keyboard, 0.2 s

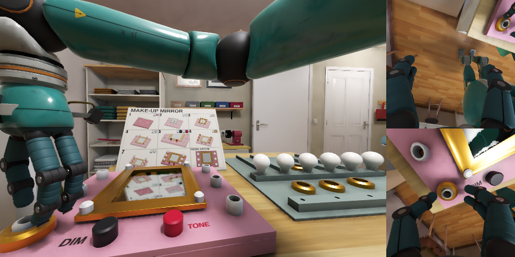R -204 100 167, -1 100 0, 95 0 -30, 50, tips 0 -34 145, 12 33 146, -12 33 146. L -358 -43 14, 0 100 0, 94 0 34, 126, tips 0 75 145, 12 -74 147, -12 -74 147. Base. Head -20 2. Camera 175, 0 3 100, 100 0 0

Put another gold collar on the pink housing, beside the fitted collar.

R> d34 r13 w11 z4 thumb 0 -1 0 index 0 1 0 middle 0 1 0
